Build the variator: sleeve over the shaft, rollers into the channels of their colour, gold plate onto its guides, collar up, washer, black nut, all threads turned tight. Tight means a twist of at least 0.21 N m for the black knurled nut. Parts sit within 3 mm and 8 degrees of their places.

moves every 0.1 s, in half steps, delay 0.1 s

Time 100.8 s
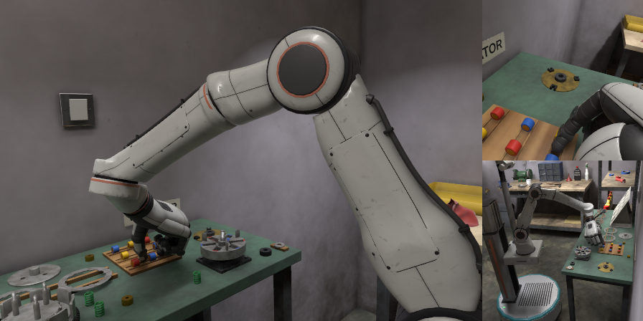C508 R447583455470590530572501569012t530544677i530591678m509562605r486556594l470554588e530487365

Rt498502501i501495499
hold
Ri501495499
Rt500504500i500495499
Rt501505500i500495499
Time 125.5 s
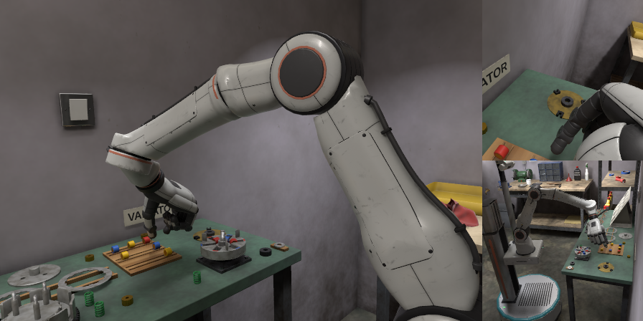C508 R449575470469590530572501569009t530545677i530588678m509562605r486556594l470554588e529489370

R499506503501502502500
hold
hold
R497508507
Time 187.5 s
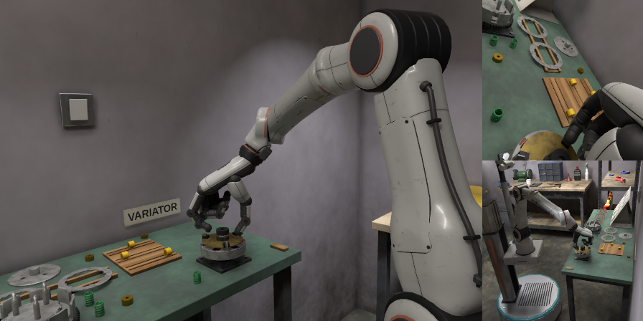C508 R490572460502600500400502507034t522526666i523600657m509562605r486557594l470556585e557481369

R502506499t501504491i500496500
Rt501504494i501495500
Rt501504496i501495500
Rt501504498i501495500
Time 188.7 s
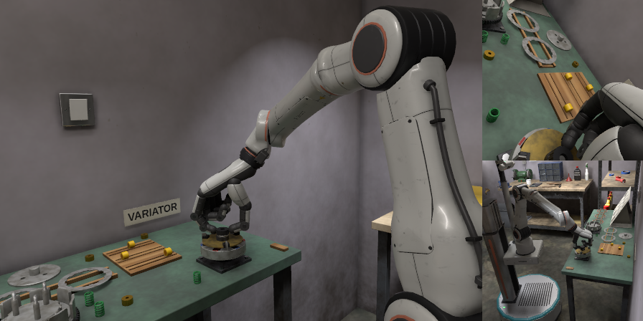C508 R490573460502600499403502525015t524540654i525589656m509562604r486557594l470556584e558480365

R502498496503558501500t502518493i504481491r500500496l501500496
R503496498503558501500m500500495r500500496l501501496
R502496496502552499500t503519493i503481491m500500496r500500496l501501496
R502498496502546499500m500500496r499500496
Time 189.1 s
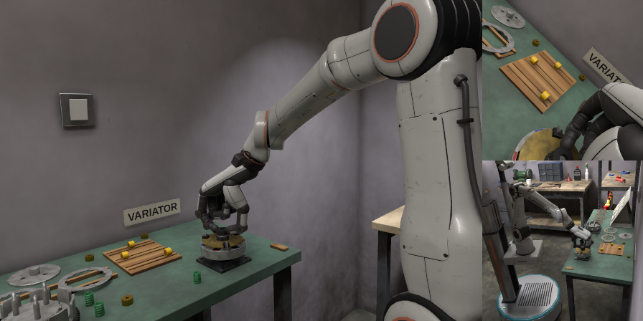C508 R490573460501600499419501558012t523541654i526587656m509562599r486557589l470556580e560478357

R502498496502542499500t503518493m500500496r499501496l500501497
R502498496502542499500m500500496r500501496l500501497
R502498496502542499500m500500496r500501496l500501497
R502498496502542499500m500500496r500501496l500501497
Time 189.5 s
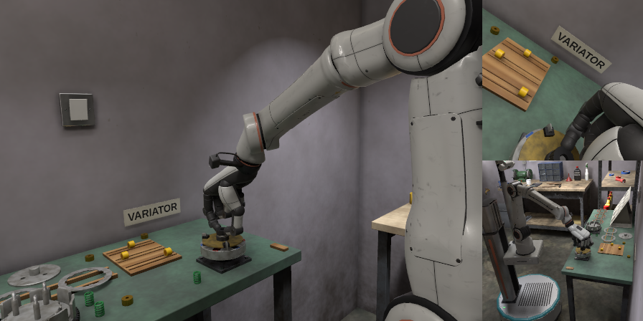C508 R491573460500600499446501584012t524542654i525588657m509562593r486558583l470558575e562478350

R502498496499542498500
R502498496499542498500m500502498r499502498l500501498
R501498497501542497500
R500498496501550497500
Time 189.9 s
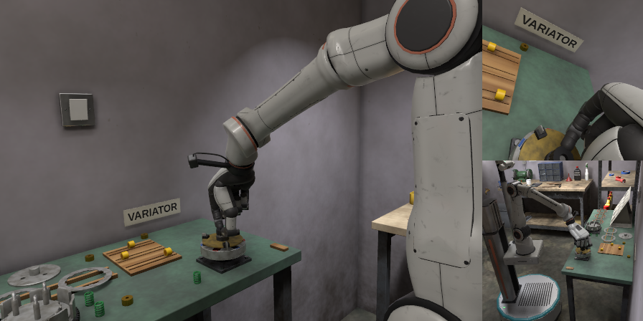C508 R491573459500600499475501597013t524542654i525588657m509563590r486559580l469559573e562478350

R501498494502556499500m500501499r500502499
R501498494502560499500
R500498496499572498500
R500498496499586498500
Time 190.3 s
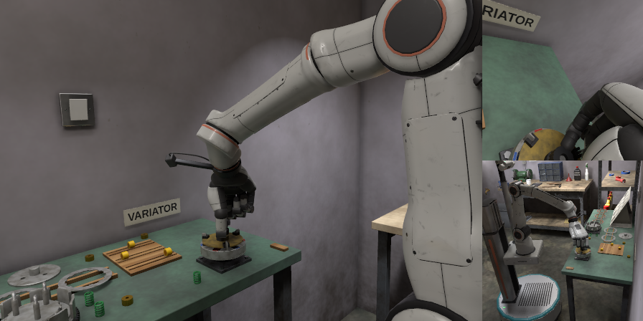C508 R491573459498600499514501599013t524542654i525588657m509564589r486561580l469559572e560478352

R500498496499592498500
R500498496499594498500
R498498497499592498500
R498498497499590498500
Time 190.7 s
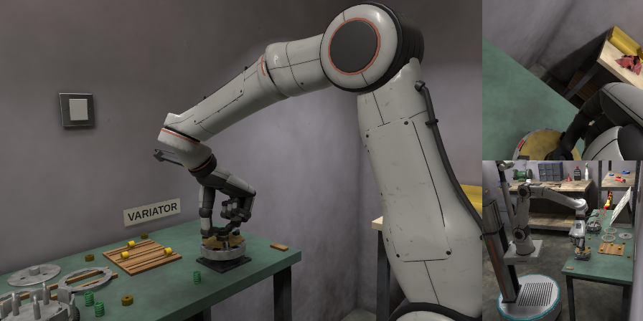C508 R491573458497600501580502560013t524542654i525588657m509564589r486561580l469559572e543483367

R498498497497584499500
R498498497497574499500
R498498497497560499500
R498498497497548499500
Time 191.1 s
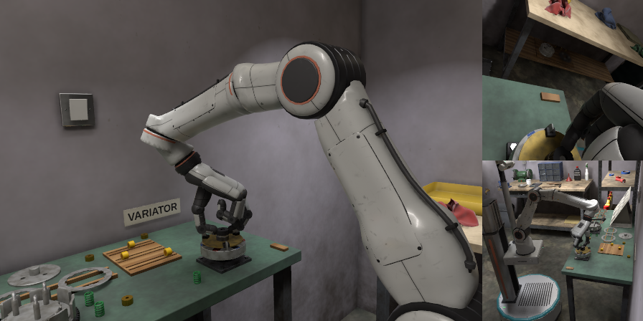C508 R490573458498600501600502509013t524542654i525588657m509564589r486561580l469559572e532491378

R498498497498530501500
hold
R499498498
hold
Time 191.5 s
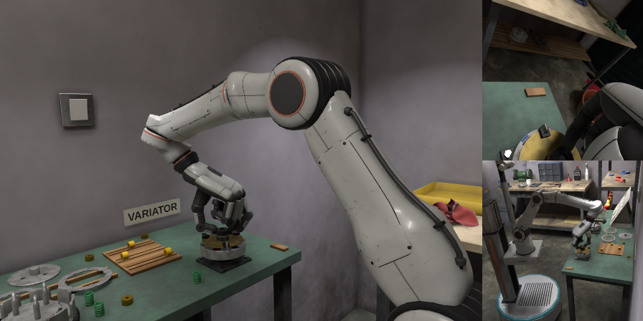C508 R490573458498600501600502496014t523541654i525588657m509564589r486561580l469559572e530493381

Rt502514495i503484492
Rt501505498i501493497
Rt500499500i500500501
Rt500499500i500501500
Rt500498500i500502500
Rt500498500i500502499
Rt499494501i499505499m500499502r500499501l500499501
Rt500495500i499508499m500499507r500500505l501498505
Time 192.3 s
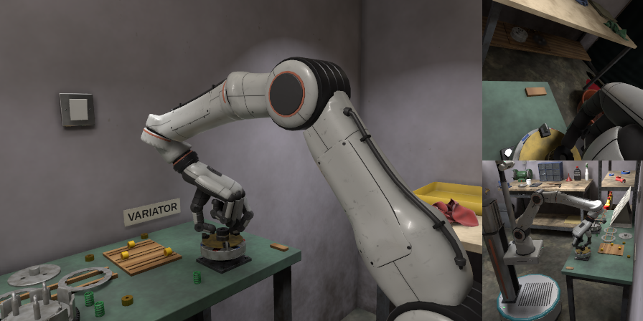C508 R490573458498600501600502496019t523538654i524592657m509564589r486561580l469559572e530493382

Rt500498500m500497511r500498505l500498504
Rt501500500i500503500m500498511r500498509l501498508
R502498499500496500500m499500508r500498507
R504498500500460500500i500499500m499501505r500499507l501500504
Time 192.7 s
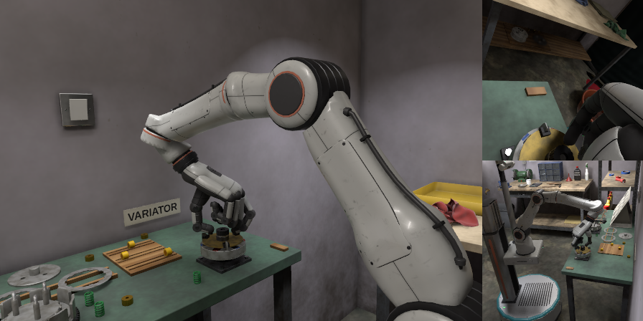C508 R490573458498600501600502497023t524535655i524598656m509561602r486558589l469556581e530493381

R504498500500420500500m500500503r500499504l501500502
R504494500501402502500m500500502l501500503
R503496501501398502500r500500502
R503496501503400501500
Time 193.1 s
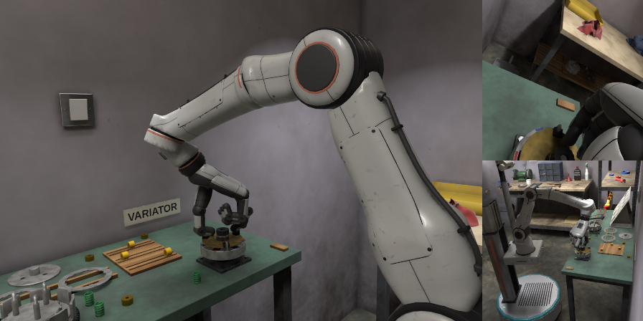C508 R490573458498600499585503552023t524535655i524598656m509562605r486557593l470556583e538486371

R503496501503400501500
R502496499503428501500
R502496499504470502500
R502498499502494503500
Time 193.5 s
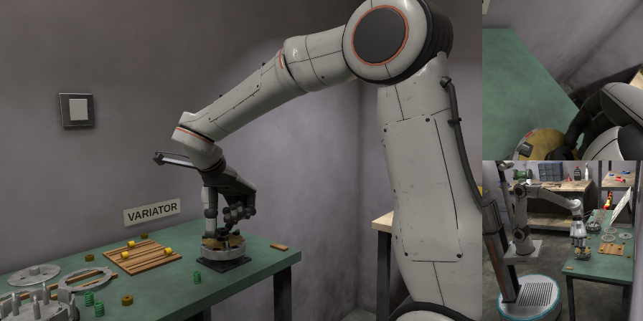C508 R491573459499600499540501592023t524535655i524598656m509562605r486557594l470556584e553479358

R502498499501500502500
R502498499t500501500
Rt501505500i501495500
hold
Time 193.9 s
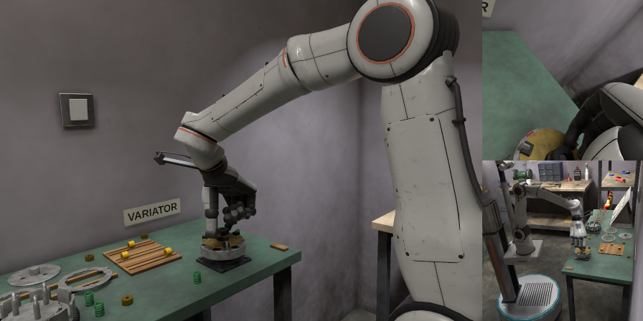C508 R491573458499600499540501592022t524537655i524597656m509562605r486557594l470556584e553479357

Rt500504500i500495500
Rt500502500i500495500
Rt500502500i500495500
Ri501495500
Rt500502498i501496498r500500499
Rt501509496i502490495m500500496r500500496l500500497
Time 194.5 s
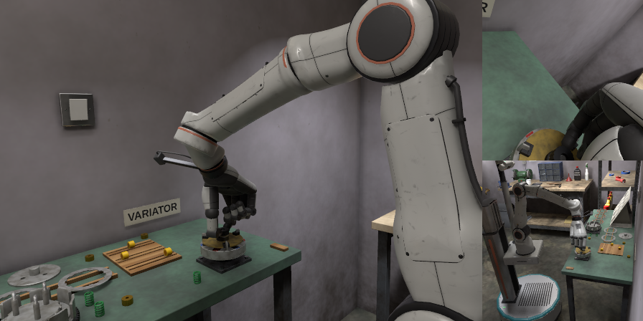C508 R491573459499600499540501592014t524541655i525591657m509562605r486557594l470556584e553479357

Rt501516493i503484491l501500496
Rt501517493i503483491m500500495r500500496
R502498499500514500500t502518493i503482492m500500495r500500496l501501496
R501498497500536500500r500500496
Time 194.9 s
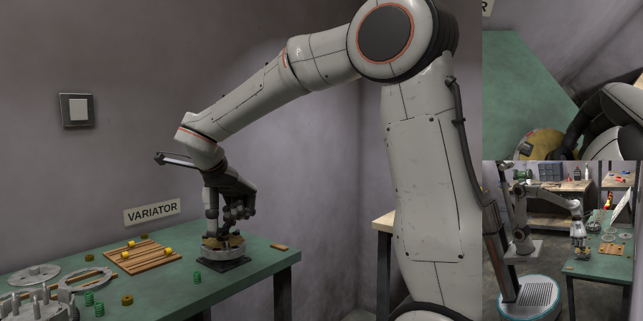C508 R491573459499600499544501590012t524543654i525589655m509562599r486557589l470556580e552479358

R501498497500556500500m500500496r500500496l501501497
R501498497500568500500i503482492m500500496r500501496l500501497
R501498497499572498500
R500498496499574498500m500500496r499501496l500501497
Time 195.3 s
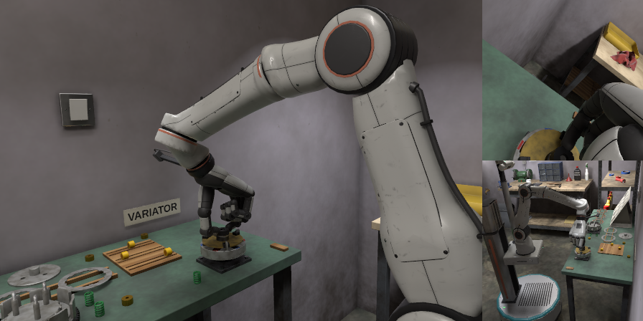C508 R491573458498600500580502560011t522543654i525589656m509562594r487558584l470558576e542483367

R500500496498574501500m500500496r499501496l500501497
R500500496498572501500
R500502496497564499500t506517493m500502498r500502498l500501498
R498502497497554499500
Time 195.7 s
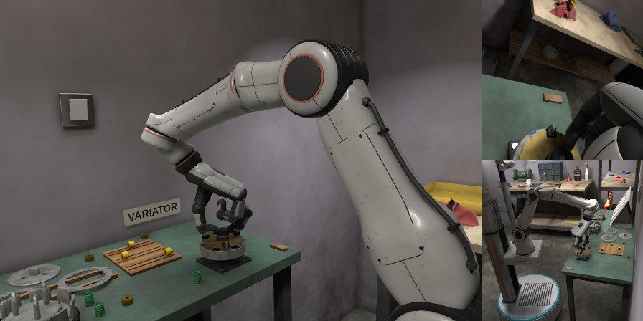C508 R490573458498600501599502511011t519543654i525589656m509563590r486559580l469559573e532490378

R499502498497536499500
Rt508516493m500500499r499502499
hold
hold
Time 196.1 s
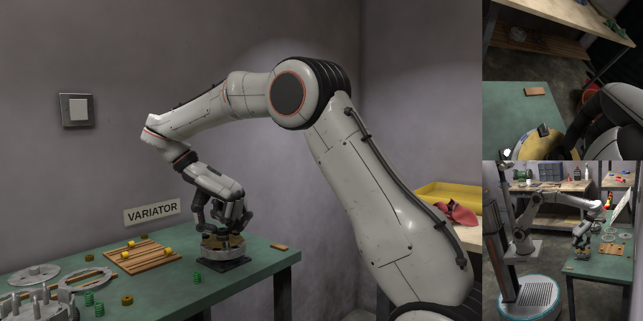C508 R490573457498600501600502495011t519544653i525589656m509564589r485561579l469559572e530493381

R501500502t506512496i502487494
R501498502t502503499i501496499r500499500
R501496502t500499500i500501500
R501490502t500498500i500501500
R501468502t500498500i499501500
R503442498501498502500t500497500i500501499
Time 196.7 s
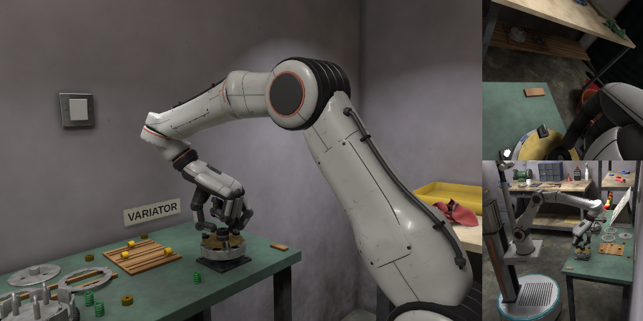C508 R490571458498600501600502495013t519543654i525591657m509564589r486560580l469559572e530493382

R509424487508484502500t501494500i499507499m500499504r500499502l500499502
R516422476515468502500t502492501i499509500m500498509r501496505l501496504
R520428468521458503500t503493501m500497511r500498509l500499506
R521440466524452504500t503496501m500499510r500499506l501499504
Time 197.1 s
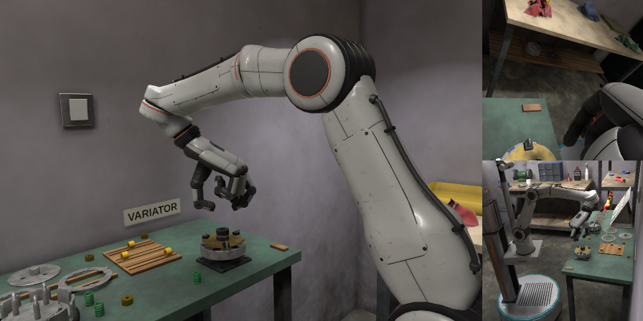C508 R492554454494599510599504516024t521535654i524599656m509561597r486557585l469556576e540484368

R521444466524452504500m500501507r500500504l501499508
R522446467524454504500i500501500m500501505r500500503
R521456473519462504500r500500503
R515468479514472503500r500500503
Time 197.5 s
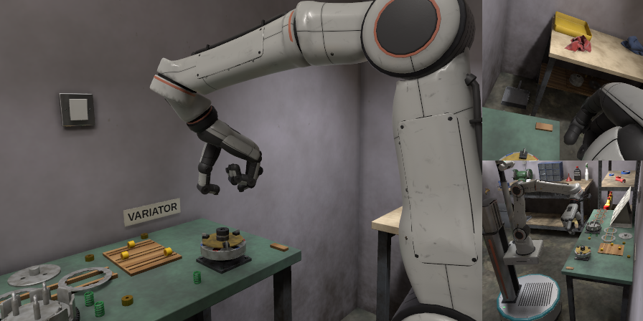C508 R496543448485596524587501549027t523533655i523600657m509562605r486557590l470555584e560478350

R508482490507486500500r500500503l500500501
Rr500500503
R498500501500500500500
R500500500
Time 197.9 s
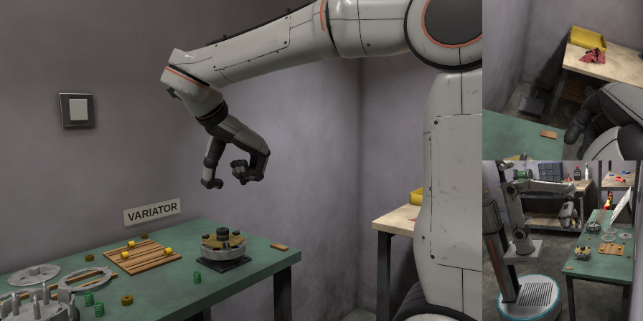C508 R497541447483595526584500555027t523533655i523600657m509562605r486557594l469555585e565477346

hold
hold
hold
hold
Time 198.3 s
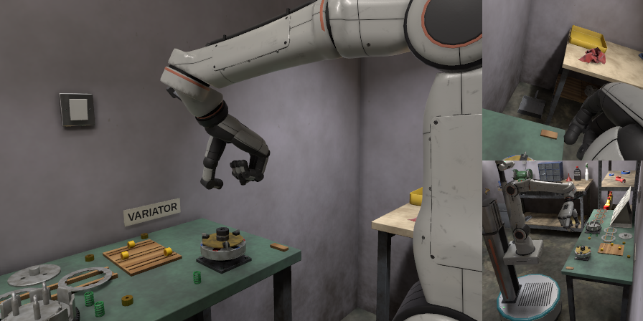C508 R497541447483595526584500555027t523533655i523600657m509562605r486557594l469555585e565477346

hold
hold
hold
hold
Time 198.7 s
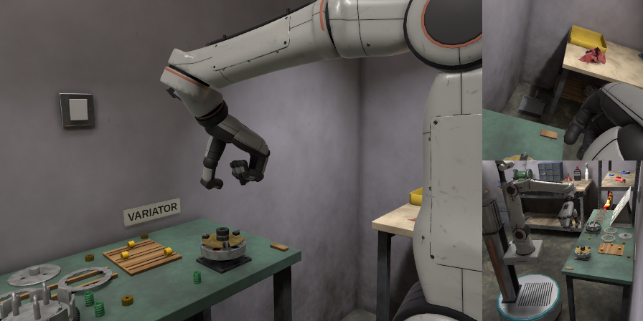C508 R497541447483595526584500555027t523533655i523600657m509562605r486557594l469555585e565477346

done
